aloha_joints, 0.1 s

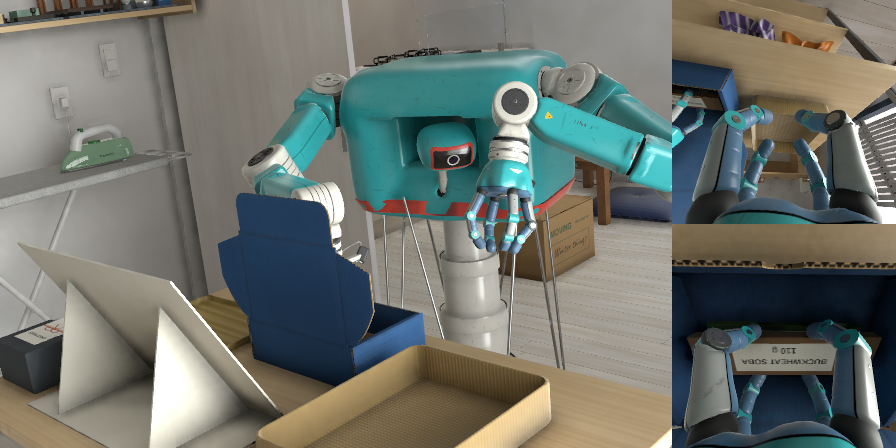R joints 76 7 -58 55 65 -92 23, 519 11 49, -1 0 -100, 82 57 -1, 67, tips 0 -41 123, 41 0 123, 0 40 123, -40 0 123. L joints 46 58 -26 134 62 -107 20, 423 268 187, 43 0 -90, -64 71 -31, 38, tips 0 25 123, 26 0 123, 0 -26 123, -26 0 123. Torso joints 389. Base. Camera 1584 817 584, -78 -57 -26, -56 82 -12
[0.800, 1.011, -0.453, 2.342, 1.081, -1.868, 0.345, 0.30, 0.000, 0.025, 0.123, 0.026, 0.000, 0.123, 0.000, -0.026, 0.123, -0.026, 0.000, 0.123, 1.319, 0.117, -1.010, 0.954, 1.130, -1.612, 0.396, 0.53, 0.000, -0.041, 0.123, 0.041, 0.000, 0.123, 0.000, 0.040, 0.123, -0.040, 0.000, 0.123, 0.389, 0.000, 0.000, 0.000]

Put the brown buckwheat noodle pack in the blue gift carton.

[0.799, 1.011, -0.453, 2.342, 1.081, -1.868, 0.345, 0.30, 0.000, 0.026, 0.123, 0.026, 0.000, 0.123, 0.000, -0.026, 0.123, -0.026, 0.000, 0.123, 1.306, 0.099, -1.022, 0.919, 1.119, -1.592, 0.382, 0.42, 0.000, -0.020, 0.117, 0.010, 0.000, 0.113, 0.000, 0.011, 0.113, -0.011, 0.000, 0.113, 0.389, 0.000, 0.000, 0.000]
